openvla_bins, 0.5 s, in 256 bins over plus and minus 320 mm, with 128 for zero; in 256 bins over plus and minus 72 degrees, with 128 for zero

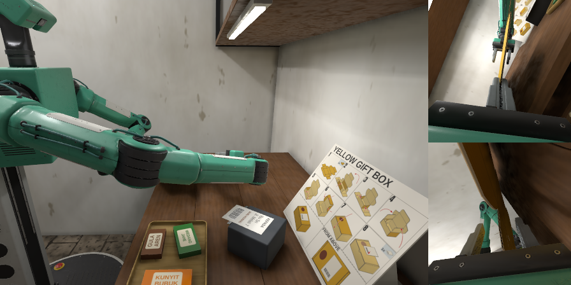R 15 79 910, -57 -5 82, -9 100 0, 56. L -267 85 953, 96 -5 -26, 7 100 4, 2. Base. Camera 1277, 0 -95 -31

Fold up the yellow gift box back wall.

125 128 139 128 128 128 131 128 128 128 128 128 128 0 128 128 128
